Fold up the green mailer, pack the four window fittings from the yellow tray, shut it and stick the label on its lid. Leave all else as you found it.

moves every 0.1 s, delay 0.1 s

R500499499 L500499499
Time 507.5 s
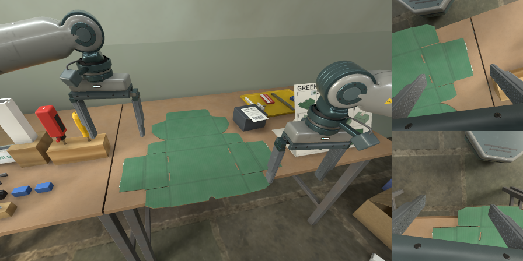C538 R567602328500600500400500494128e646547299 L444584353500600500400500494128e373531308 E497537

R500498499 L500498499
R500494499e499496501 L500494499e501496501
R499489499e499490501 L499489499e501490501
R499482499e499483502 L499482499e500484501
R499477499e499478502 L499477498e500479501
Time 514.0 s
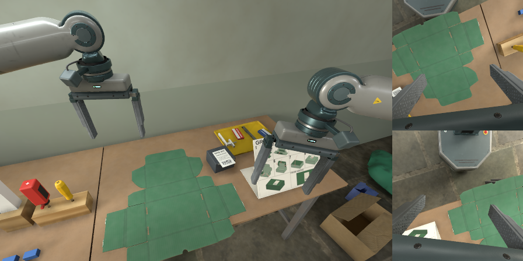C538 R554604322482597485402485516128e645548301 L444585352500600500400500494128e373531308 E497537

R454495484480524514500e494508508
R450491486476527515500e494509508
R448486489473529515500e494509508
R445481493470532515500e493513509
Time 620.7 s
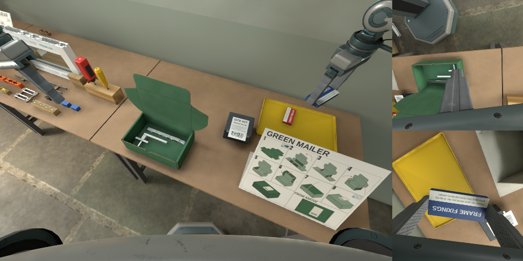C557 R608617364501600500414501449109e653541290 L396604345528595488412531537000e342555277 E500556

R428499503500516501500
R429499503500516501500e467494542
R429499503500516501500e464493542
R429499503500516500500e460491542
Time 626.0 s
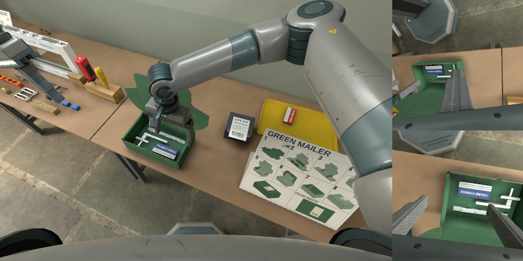C557 R482643336500600501408500539119e561551343 L397604345529595488413531537000e343555277 E500556

R550454478e549466494
R552456481e550466490
R555458485
R560464494
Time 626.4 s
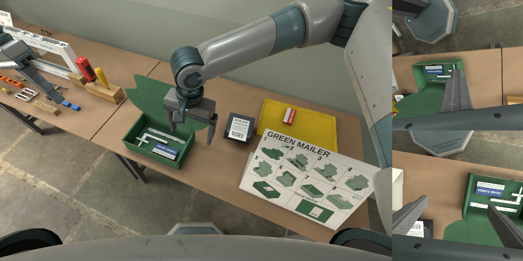C557 R499628330500600501408499539119e578539341 L396604345529595488413531537000e342555277 E500556

R563470503
R564479515499501499500
R563487524
R562493531e557499473
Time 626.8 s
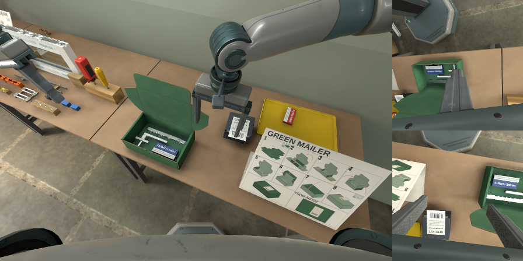C557 R519618332500600500408500540119e599532334 L396604345529595488413531537000e342555277 E500556

R560497535500501500500
R560498537500502500500
R560499538
R560499538
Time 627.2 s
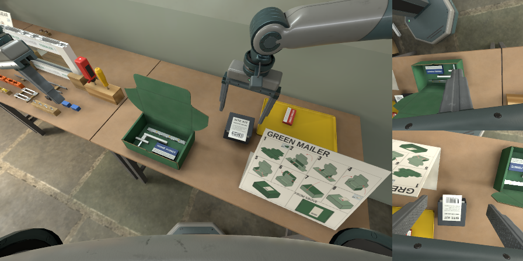C557 R540617344499600500409500541119e619533325 L396604345529595488412531537000e342555277 E500556

R559500538501501499500e530504477
R559500537
R559499538501502499500
R559499537
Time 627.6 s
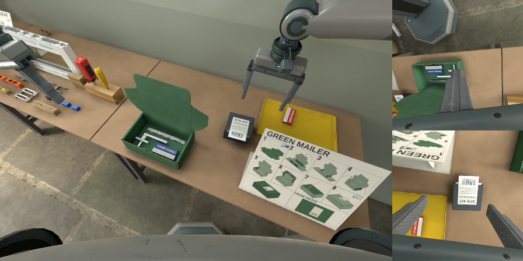C557 R560617358500600500409500542119e631535316 L396604345529595488412531537000e342555277 E500556

R559499538
R559499538
R559499538501501499500e507505494
R559499538e505503495
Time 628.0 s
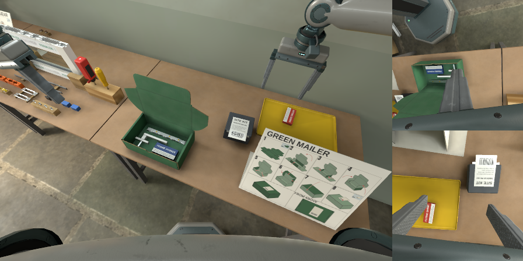C557 R579617371500600499410500543119e637537310 L396604345529595488412531537000e342555277 E500556

R559499538501502499500e500501500
R559500538
R558501538
R557506537501501499500
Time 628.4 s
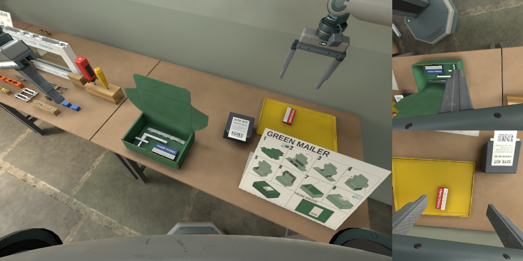C557 R600617385500600499410500545119e638538309 L396604345529595488412531537000e342555277 E500556

R555514536
R548529532501502499500
R539543526
R525556517501502499500e483530517
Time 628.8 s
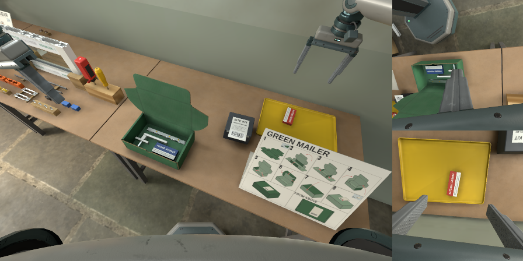C557 R618623397500600499411500546119e635543313 L396604345528595488412531537000e342555277 E500556

R513564509e484532514
R504568503
R501566500501501499500
R499547499
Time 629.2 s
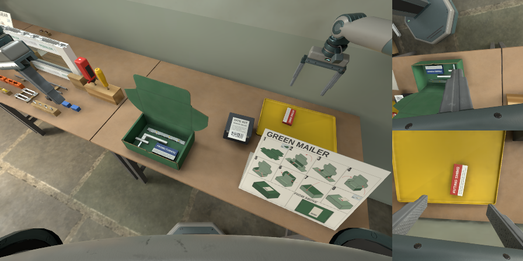C557 R623646400500600499412501547119e630554317 L396605345528595488412531537000e342556276 E500556

R499524499
hold
R499499499501500500500
hold
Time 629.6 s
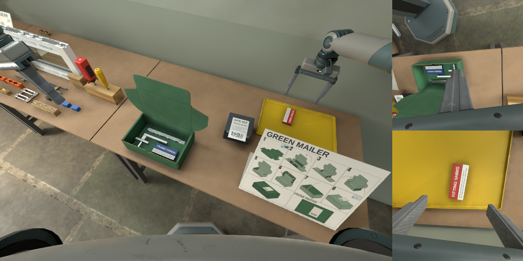C557 R623655400501600500412501548119e628561319 L396605345528595488412531537000e342556276 E500556

R500499499
hold
hold
hold
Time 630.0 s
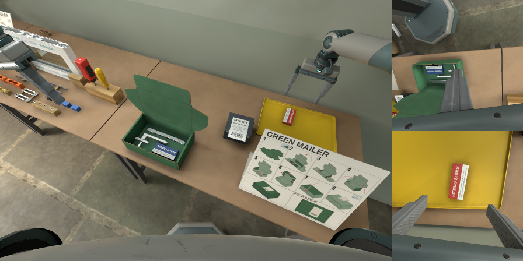C557 R623655400500600500412500548119e628561318 L396605345529595488412531537000e342556276 E500556

hold
R498517493500500500460
R496535487500500500460
R494550482500500500460e498524498
R494551483e497524498
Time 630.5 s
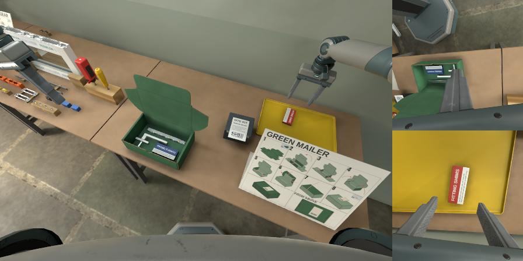C557 R622662398501600500412501548069e628564318 L396605345529595488412531537000e342556277 E500556

R495546487e494524499
R497539491e491524501
R498535495e487524503
R499531497e485522506
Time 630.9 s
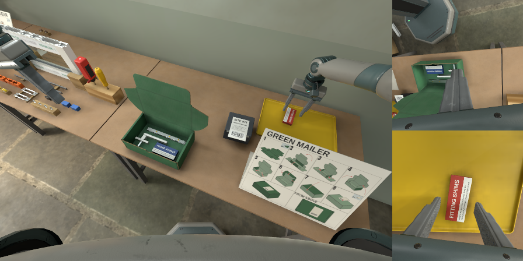C557 R621677394501600500412501548068e628571317 L396604345529595488412531537000e342555277 E500556

R500521498
R501510499
hold
hold
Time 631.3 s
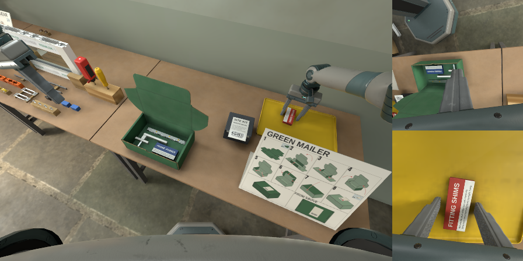C557 R621684394500600500412500548068e625576318 L396604345529595488412531537000e342555276 E500556

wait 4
R500498498
hold
hold
hold
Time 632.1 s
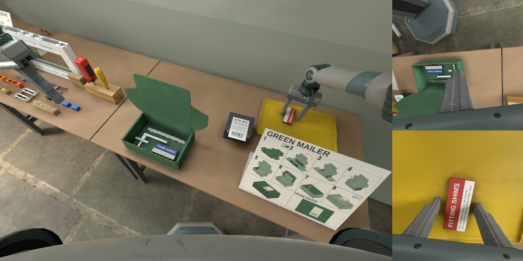C557 R621684394501600500412500548068e625576318 L396604345529595488412531537000e342555277 E500556

R500499499500500501460
R500499499500500501460
R500499499500500500460
R500499499500500500490
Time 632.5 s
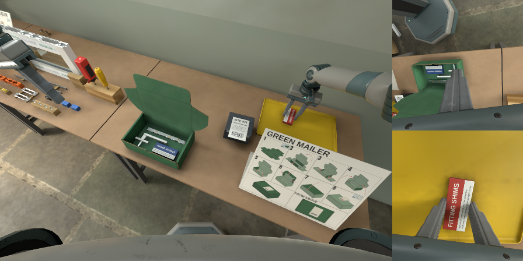C557 R621684394500600500412500548044e625576318 L396604345529595488412531537000e342555277 E500556

R500497499500500500490
R500484499500500500490
R500468499
R500451499
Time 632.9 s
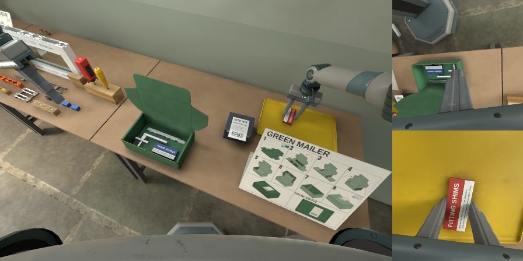C557 R620683393500600500412500548044e625576318 L396604345529595488412531537000e342555277 E500556

R499442497500500501500e516467495
R488441494500496501500e515465494
R476446490500491501500e513468494
R458460484499485500500e507474496
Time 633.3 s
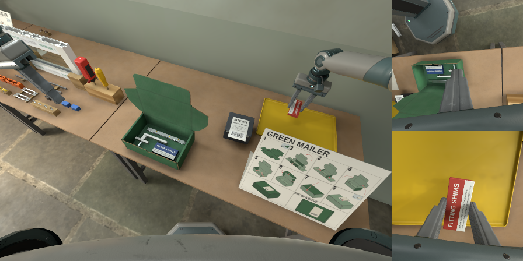C557 R620666393500600501412500547044e632564315 L396604345529595488412531537000e342555277 E500556

R446474481499480500500e500483502
R438486478499477500500e496490504
R435494477500476500500e492495508
R435497477500476501500e489497510
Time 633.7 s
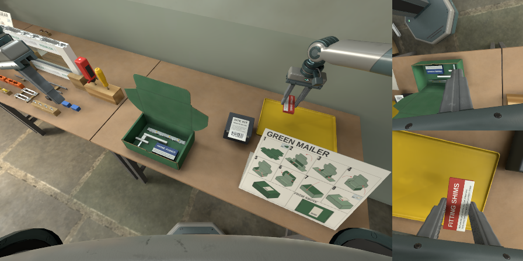C557 R603655388500600500404500527044e634557314 L396604345529595488412531537000e342556277 E500556

R435498477500476501500e484499515
R435499477499476501500e480499517
R435500476499476500500e476501520
R435499476499476500500e476500519
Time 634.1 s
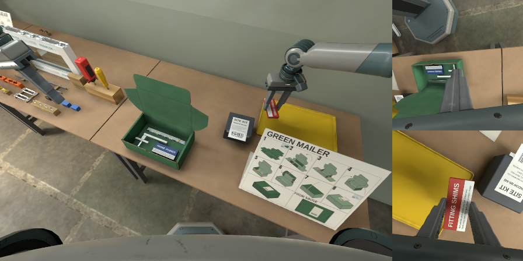C557 R581654380500600501400500499044e630555318 L396604345528595488412531537000e342555277 E500556

R435499474500476500500e472502521
R438499471500475501500e472501520
R440498467500475501500
R445500460500474501500
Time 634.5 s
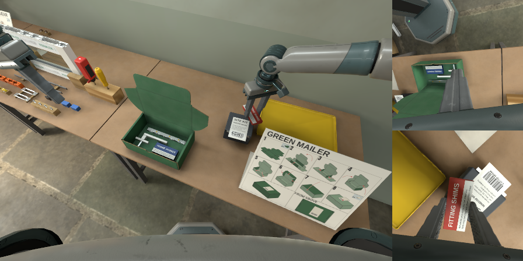C557 R558654372500600500405501470044e622555324 L396604345529595488412531537000e342555277 E500556

R448499455500474501500
R454499449500474500500
R459499445499475500500e479502512
R464499441499476500500e480501511
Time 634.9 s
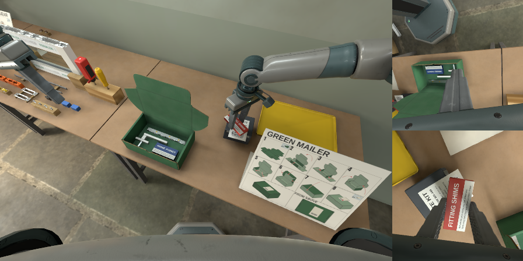C557 R540654358500600501418500442044e614556329 L396604345529595488412531537000e342555277 E500556

R467499440499476500500e477501512
R466499440499476500500e474504513
R463499443499477500500e464504516
R453498455500479501500
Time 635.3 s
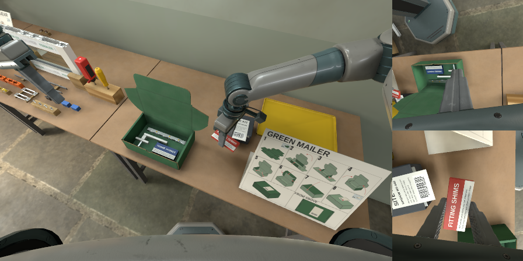C557 R528654338500600501438501421044e607556333 L396604345529595488412531537000e342555277 E500556

R445498468500482501500
R439498489500487500500
R437497505499492500500
R436497519
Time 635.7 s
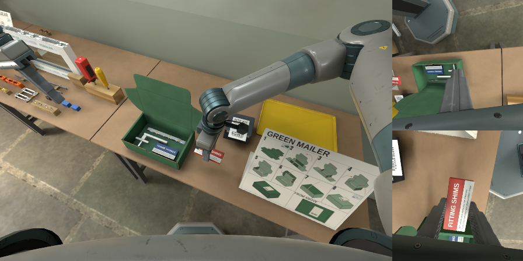C557 R510654326500600500458500409044e588558340 L396604345529595488412531537000e342555277 E500556

R438497525e442501508
R439497529
R440498529
R444507527
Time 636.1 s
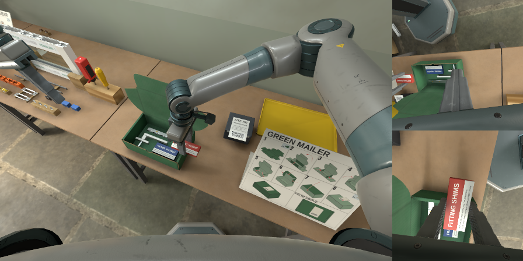C557 R488654333501600499460499408044e568559343 L396605345528595488412531537000e342555277 E500556

R451520524
R467537516
R483548509e476533493
R496551503e487533493
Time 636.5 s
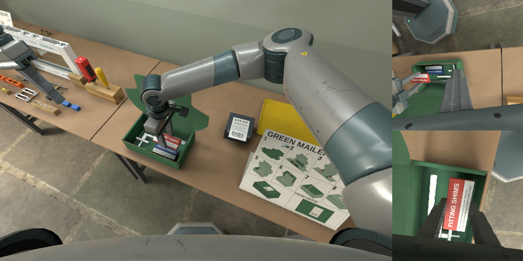C557 R471659342501600499460499408044e551565342 L396605345529595488412531537000e343555277 E500556

R501546500e492531493
R502538499e494525494
R501529499
R501517499
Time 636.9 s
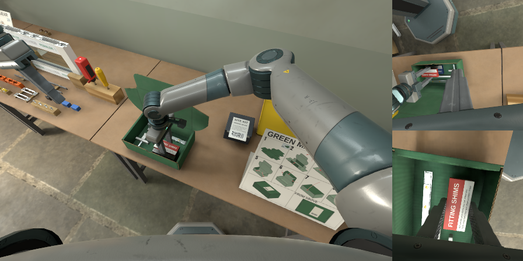C557 R469675343500600499460499408044e548575340 L397604345528595488412531537000e342555277 E500556

R501507499
R501501499
hold
hold
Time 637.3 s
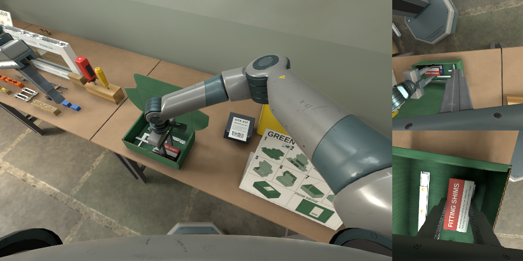C557 R469680343500600500460500408044e547578339 L397604345529595488412531537000e343555277 E500556

hold
R501499499501500500510 L512496494502510501540
R501495499 L523493489504521503500
R501478499 L532491485506529504500
R502458499 L534491485507531504500
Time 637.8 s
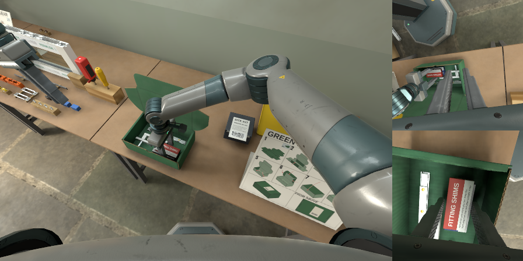C557 R469680343500600500460500408054e547577339 L399604344526596487416529546037e343555278 E500556

R502443499 L535491490507531504500
R503438498e509460508 L536491498507531504500
R509438496500499502500e516460507 L539492512506531503500e524499543
R516439493500498503500e528459506 L541493526505529503500e532497552
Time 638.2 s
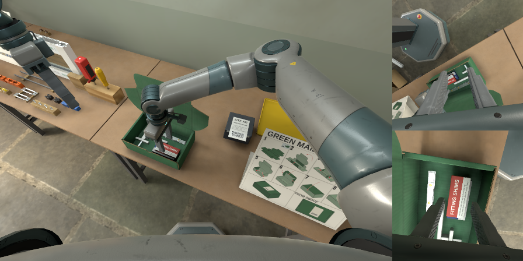C557 R469664343500600501460501408054e550567342 L411601341517598488438520576040e347555286 E500556

R527442488500497505500 L541495540505526503500e538495555
R535445483501496507500 L540496549505521503500
R541447481501496508500 L537497554505518502500e542488550
R542448480502496508500 L535497555504516502500
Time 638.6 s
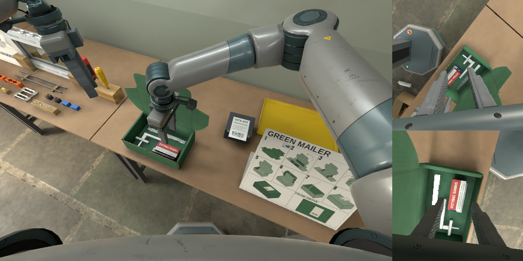C557 R477643339494600502463500407054e563553343 L424599353509599489465514593040e359553303 E500556

R543449480501496508500 L533497556504515502500
R543450480501496508500 L532498556504515502500
R545450485501496508500 L532499557505515502500e549482537
R547452491502496508500 L533499558505515502500
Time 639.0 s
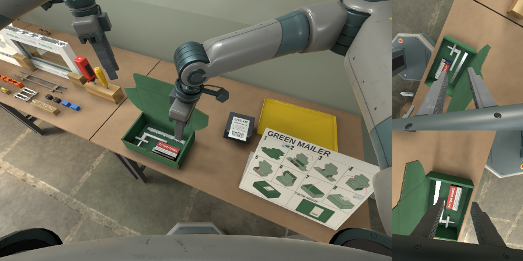C557 R490625333484599504468498405054e584543340 L435598372505599491483510598040e374550319 E500556

R549456504502495508500 L533497558505515502500
R549462517502495509500 L533498557505515502500
R548471533501496508500 L533498557505515502500
R545478544501496507500e554504468 L531499554505514502500
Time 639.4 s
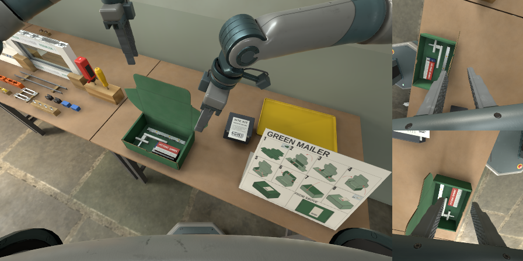C557 R506611333474596506473498404054e608537331 L446598392502600494501506600040e392545331 E500556

R542485551501497507500e543508472 L521499538
R540488553502497506500e535510476 L510499520503505501500
R539489554502497506500e526511481
R537489554502497506500e520511485
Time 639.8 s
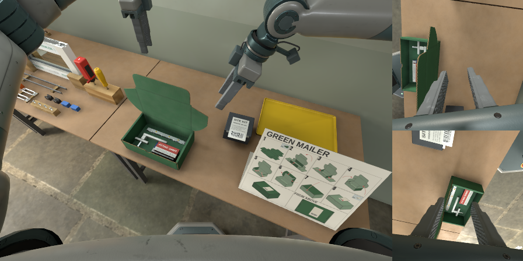C557 R521605350465594505477497403054e625539320 L454598406499600497514503599040e408544337 E500556

R537489555502497506500e513510490
R538490555502498506500
R539490555502498506500
R539489555503498506500
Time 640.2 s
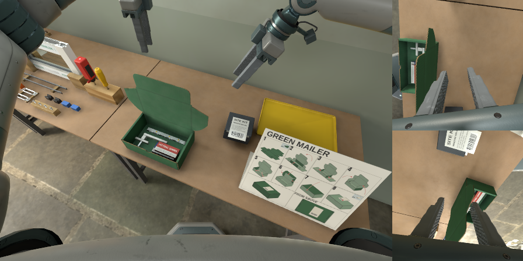C557 R534601369458591505481497402054e632543316 L454598407499600499515502599040e408543337 E500556

R539489554503497505500
R535489551503497505500e491505508
R524493535
R512496518
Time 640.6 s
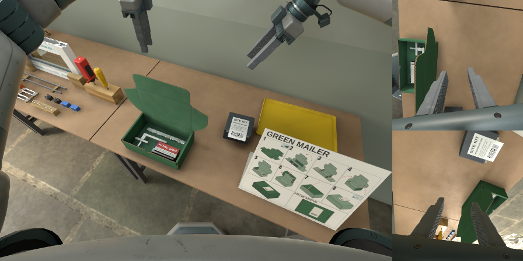C557 R548597388451587505485498401054e631546316 L454598407499600499515501599040e408543337 E500556

R502498504501500500500
R499498499
hold
hold
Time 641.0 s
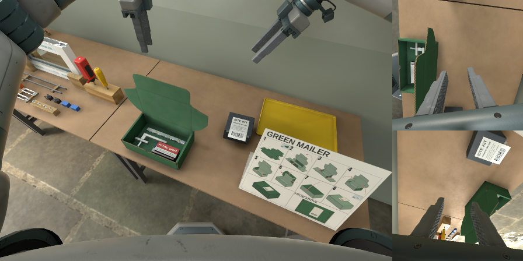C557 R551597393450586505486498401054e630546317 L454598407499600499515502599040e408543337 E500556

hold
R498499499
R498499499
hold
hold
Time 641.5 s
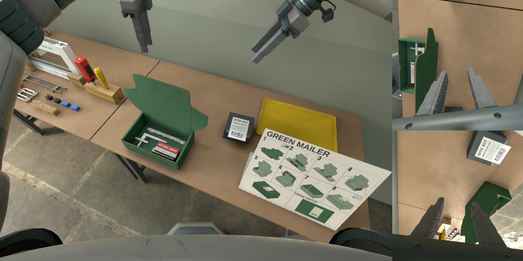C557 R551597393450586506486498401054e630546317 L454598407499600498515502599040e408543337 E500556

R499499499
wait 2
B499502499
B496510495
B492520490
B487532484
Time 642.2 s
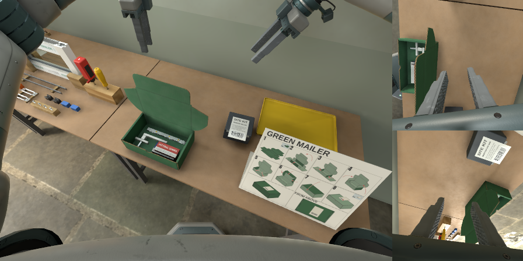C557 R550597393450586506486498401054e629546316 L454598407499600498514502599040e407543337 E500556

B484541480
B480550476
B478556472
B476561469
